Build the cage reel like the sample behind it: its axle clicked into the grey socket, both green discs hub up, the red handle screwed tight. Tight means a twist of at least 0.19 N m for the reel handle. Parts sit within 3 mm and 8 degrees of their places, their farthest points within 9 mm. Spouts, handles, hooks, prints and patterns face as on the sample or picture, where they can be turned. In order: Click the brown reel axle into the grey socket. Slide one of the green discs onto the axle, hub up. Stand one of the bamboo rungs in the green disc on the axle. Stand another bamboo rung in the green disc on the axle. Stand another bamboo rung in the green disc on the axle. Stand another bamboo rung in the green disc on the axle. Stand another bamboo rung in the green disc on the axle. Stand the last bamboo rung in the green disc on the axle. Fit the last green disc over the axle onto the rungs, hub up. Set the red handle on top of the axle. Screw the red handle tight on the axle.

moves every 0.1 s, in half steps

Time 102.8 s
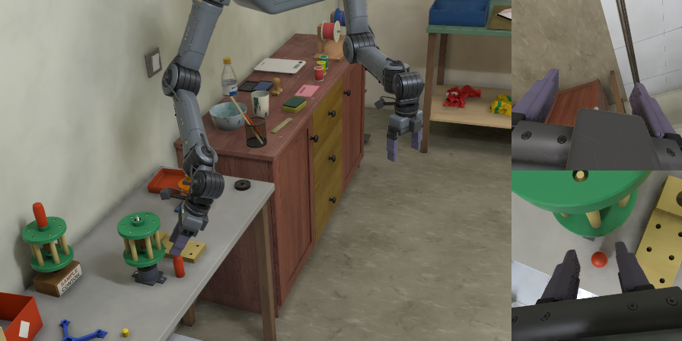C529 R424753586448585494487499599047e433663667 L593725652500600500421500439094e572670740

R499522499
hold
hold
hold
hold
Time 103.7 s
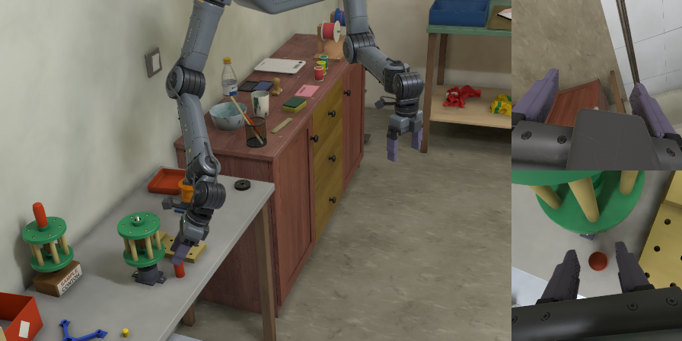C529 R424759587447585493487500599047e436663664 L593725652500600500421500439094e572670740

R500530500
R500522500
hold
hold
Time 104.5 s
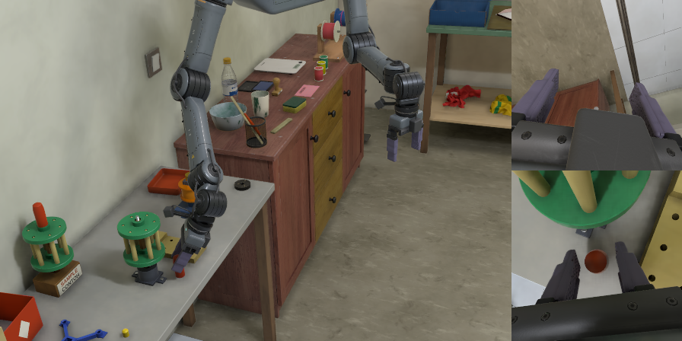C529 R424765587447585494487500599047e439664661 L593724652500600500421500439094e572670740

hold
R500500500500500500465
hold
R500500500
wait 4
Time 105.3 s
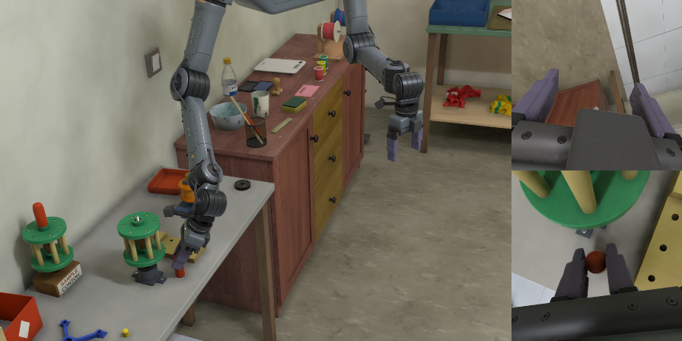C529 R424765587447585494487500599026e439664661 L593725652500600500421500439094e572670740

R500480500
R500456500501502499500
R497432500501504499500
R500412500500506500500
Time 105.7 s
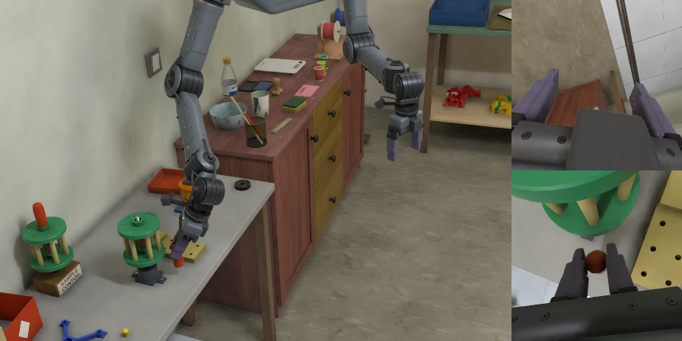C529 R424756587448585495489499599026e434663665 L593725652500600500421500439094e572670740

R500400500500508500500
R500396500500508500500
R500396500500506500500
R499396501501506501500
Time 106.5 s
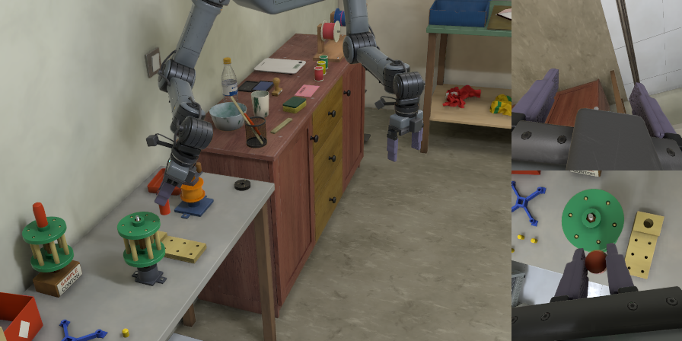C529 R419710586447585500500500600026e428662674 L593724652500600500421500439094e572670740

R418470494500508500500
R414500495501506501500
R436516495500504500500
R465520497499502501500
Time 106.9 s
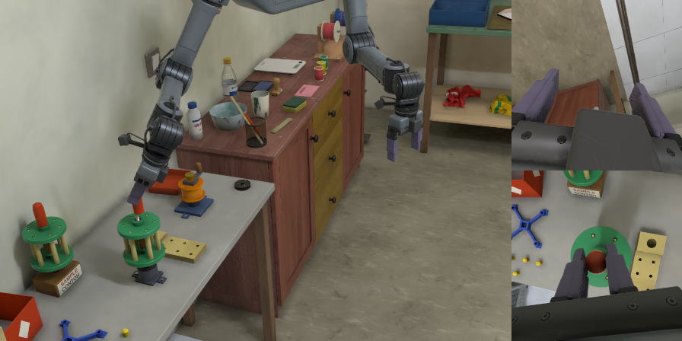C529 R403710585448585503504499600026e426661674 L593725652500600500421500439094e572670740

R487514499
hold
hold
hold
hold
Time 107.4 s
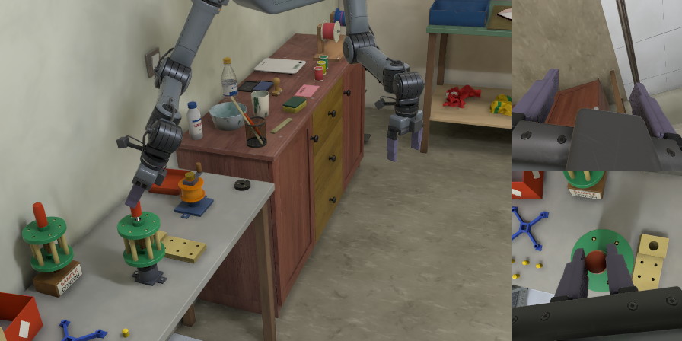C529 R402711585447585503504500600026e425661674 L593725652500600500421500439094e572670740

R501508501
R501514501500500497500
R500518500
R500516500
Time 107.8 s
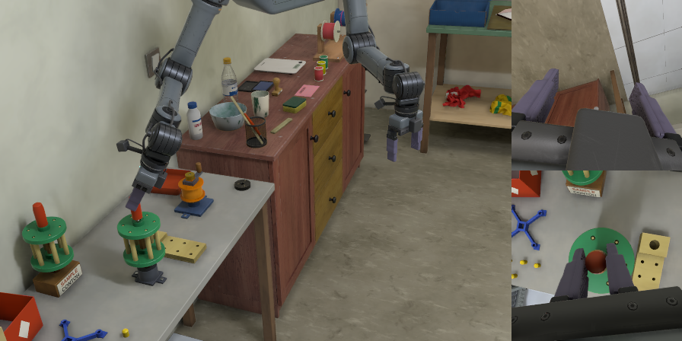C529 R402714585448585503504499600026e426661674 L593725652500600500421500439094e572670740

R501512501
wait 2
R501502501
R503502500500500500525
hold
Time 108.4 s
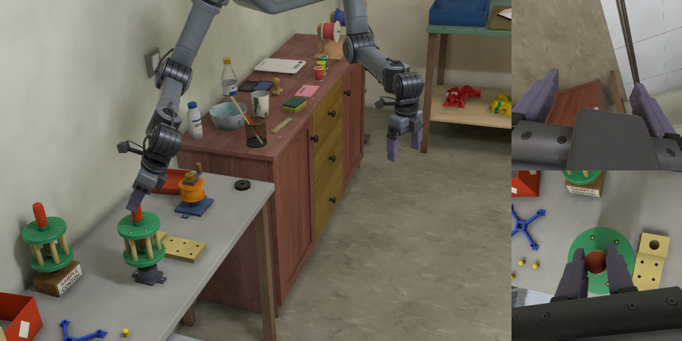C529 R402715585447585503505499600026e426661674 L593725652500600500421500439094e572670740

hold
hold
R503502500500500497500
R500500500
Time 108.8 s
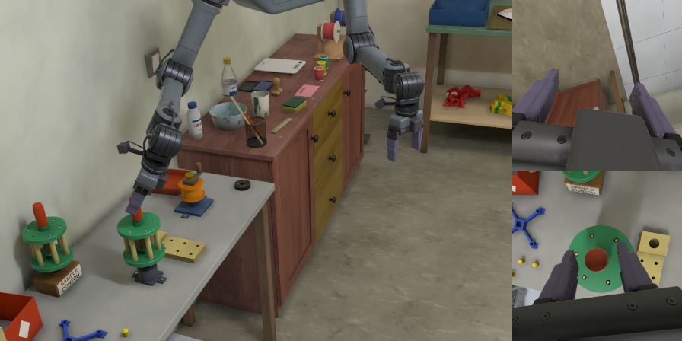C529 R402715585449586503505499600051e427661674 L593725652500600500421500439094e572670740

hold
hold
hold
R501502499503496491500
R501502499505488477500
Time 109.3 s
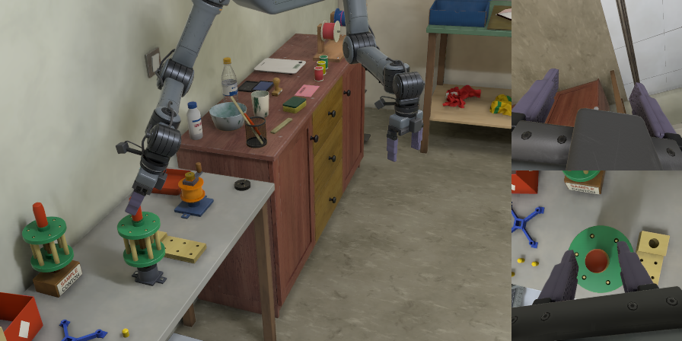C529 R402715585451587503503498600051e428662674 L593725652500600500421500439094e572670740

R504504498506480464500
R506506500507474455500
R506506500504470452500
R506504500502470455500
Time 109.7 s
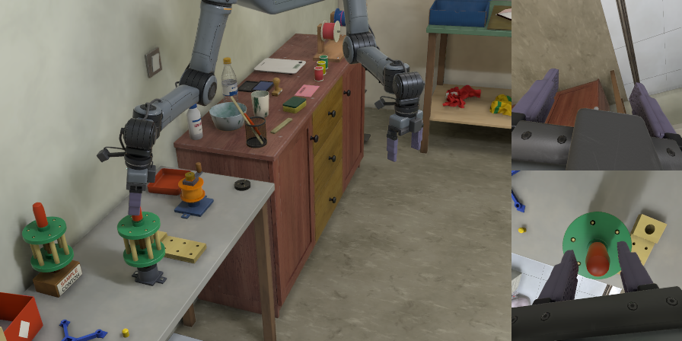C529 R403716585476597502486495599051e446668668 L593725652500600500421500439094e572670740

R504504501502478466500
R503502500501486476471
R500500500500492489500
hold
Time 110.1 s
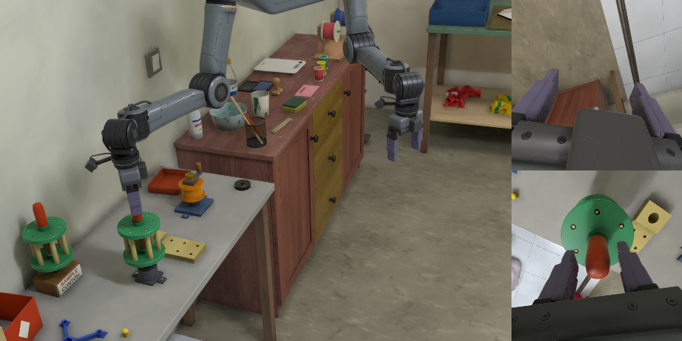C529 R404717585501600500470500595051e453667659 L593725651500600500421500439094e572670740

R499500501500500500500
hold
hold
hold
hold
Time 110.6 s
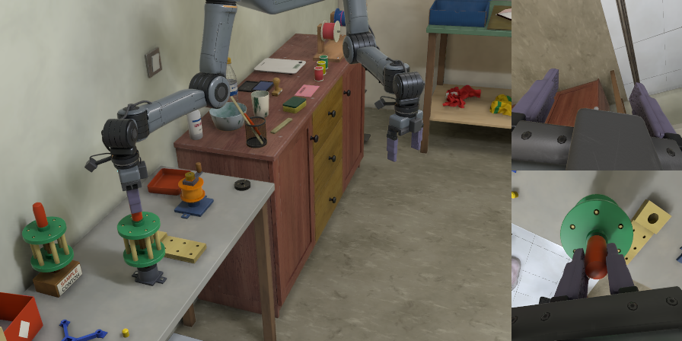C529 R404717585501600500470500595027e453667659 L593725652500600500421500439094e572670740

R501500499500550500500
R501500499500598500500
R500500500501612501500
R500500500503614500500
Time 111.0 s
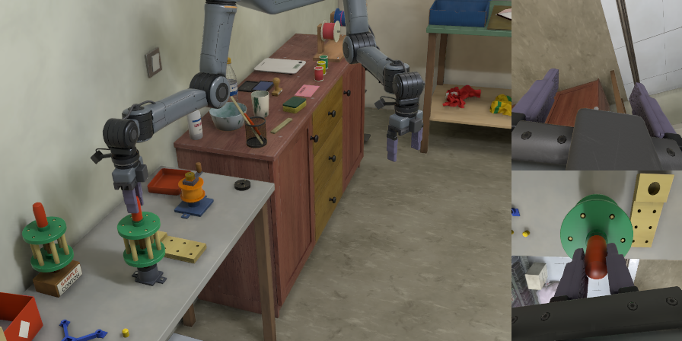C529 R404717585500600500528500596027e453668661 L593725652500600500421500439094e572670740

R500500500501614499500
R500500500501614499500
R503500500503616500500
R501500501501616499500
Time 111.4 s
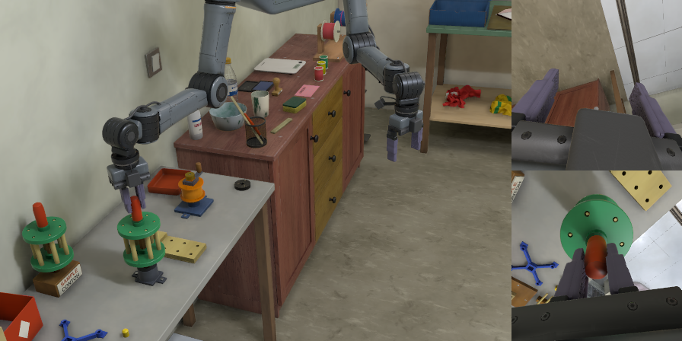C529 R404717585500600500592500538027e451668662 L593725652500600500421500439094e572670740

R501500501501614499500
R503500500501614499500e481492488
R503500500501614499500
R503500500501614499500
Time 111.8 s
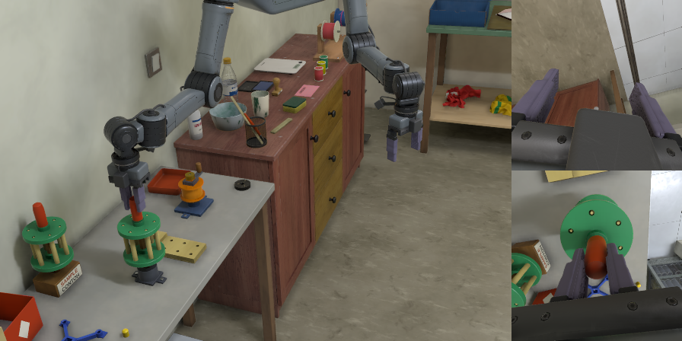C529 R404717585499600500588501453027e448666660 L593725652500600500421500439094e572670740

R503500500500614497500
R503500500500614497500
R503500500500616497500
R504500498500616497500
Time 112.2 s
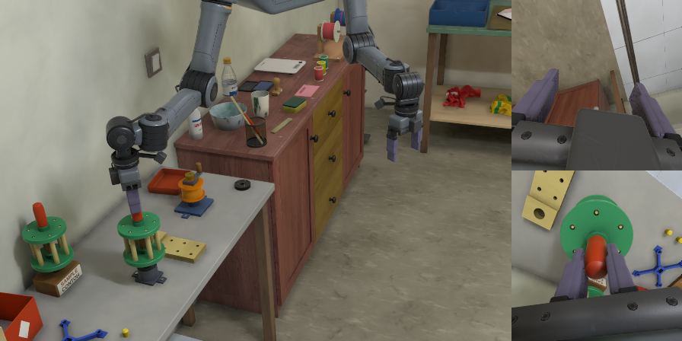C529 R404717585500600500530500405027e445664657 L593725652500600500421500439094e572670740

R504500498501614499500e493492485
R504500498501614499500e498496493
R504500498499614499500e500498497
R504500498499614499500e500500497
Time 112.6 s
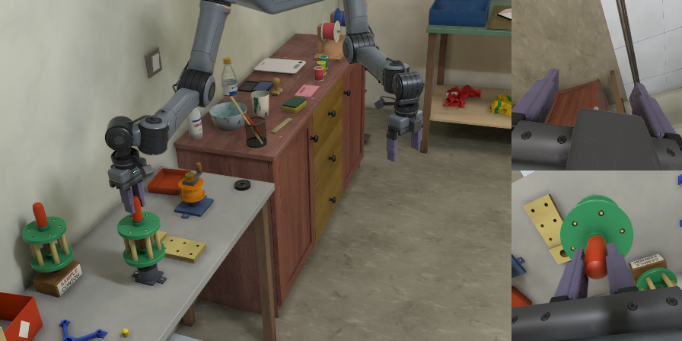C529 R404717586500600500436500423027e444663655 L593725652500600500421500439094e572670740

R503500497501614499500e501500499
R503500497501614499500e503500500
R503500497500616500500e503502500
R503500497500616500500e501500499
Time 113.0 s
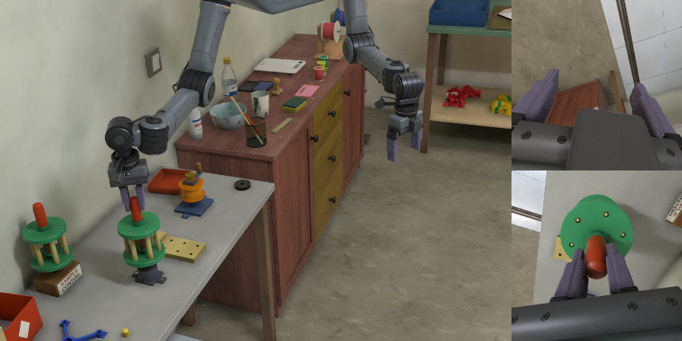C529 R404717586500600501400500500027e444663655 L593725652500600500421500439094e572670740

R503500497500614500500e501500499
R503500497500614500500e501498496
R501500499500614500500e498496493
R501500499500606500511e498496493
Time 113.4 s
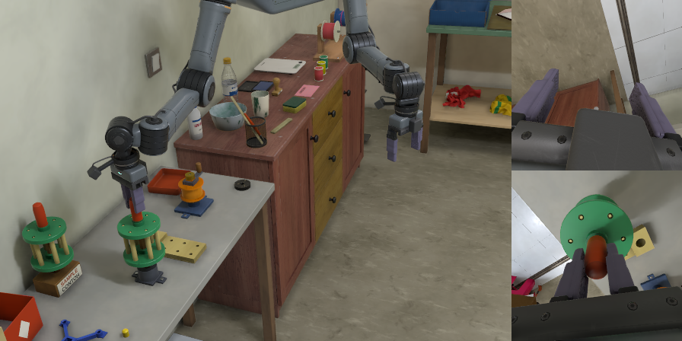C529 R404717586500600500437500578027e444663654 L593725652500600500421500439094e572670740

R501500499500566500500
hold
hold
R499500499500492500500
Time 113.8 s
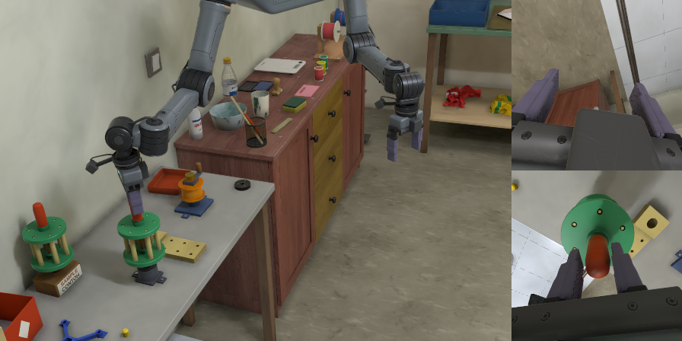C529 R404717585500600500462500593038e444662654 L593725652500600500421500439094e572670740

R499500499500450500500
R500500500499406499500
R500500503499386499500
R500500503500384500500
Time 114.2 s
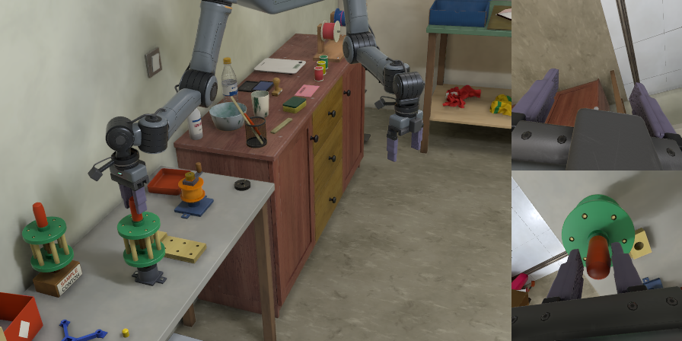C529 R404717585501600500417501555038e446664657 L593725652500600500421500439094e572670740

R500500500500384500500
R500500500499384499500
R500500500497384500500
R500500500497384500500
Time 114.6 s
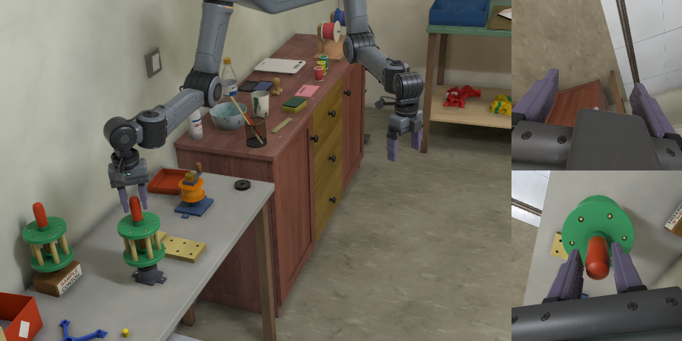C529 R404717585501600500402501480038e448666660 L593725652500600500421500439094e572670740

R500500500500386500500
R499500499500386500500
R499500499499384499500
R501500499499384499500
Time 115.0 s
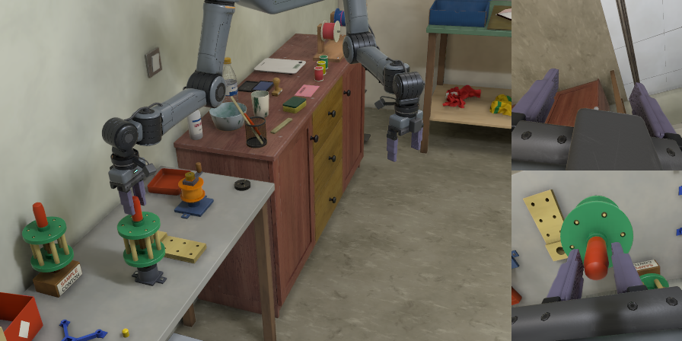C529 R404717585501600500465501406038e451667662 L593725652500600500421500439094e572670740

R503500500500384500500
R500500500500384500500
R499500501499384499500
R500500500499384499500
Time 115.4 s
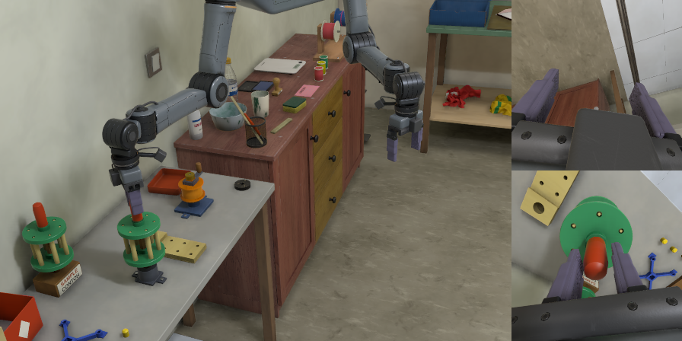C529 R404717585501600500551500414038e452667661 L593725652500600500421500439094e572670740

R500500500500384500500
R500500500500384500500e500496483
R500500500499386499500
R499500499499386499500
